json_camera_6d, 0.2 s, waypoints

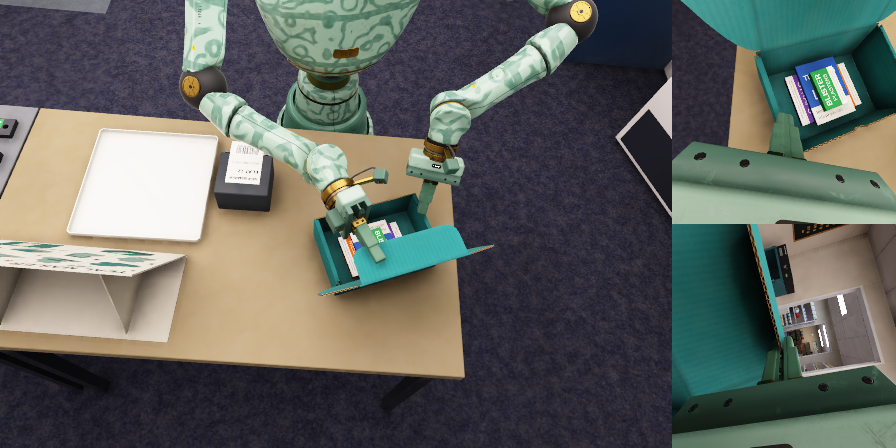R 73 58 846, 47 81 -35, 7 -42 -90, 2. L 190 -37 1045, -17 86 47, -97 -22 5, 0. Base. Camera 1745, 6 -46 -88
{"right": {"position": [0.073, 0.058, 0.846], "rotation": [0.881, -0.398, 0.256, 0.070, -0.424, -0.903], "gripper": 0.002}, "left": {"position": [0.190, -0.037, 1.045], "rotation": [-0.147, 0.453, -0.879, -0.974, -0.221, 0.049], "gripper": 0.000}, "base": [0.000, 0.000, 0.000]}

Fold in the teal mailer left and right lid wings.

{"right": {"position": [0.073, 0.074, 0.854], "rotation": [0.892, -0.359, 0.276, 0.020, -0.577, -0.817], "gripper": 0.000}, "left": {"position": [0.191, -0.035, 1.058], "rotation": [-0.151, 0.479, -0.865, -0.975, -0.218, 0.049], "gripper": 0.000}, "base": [0.000, 0.000, 0.000]}
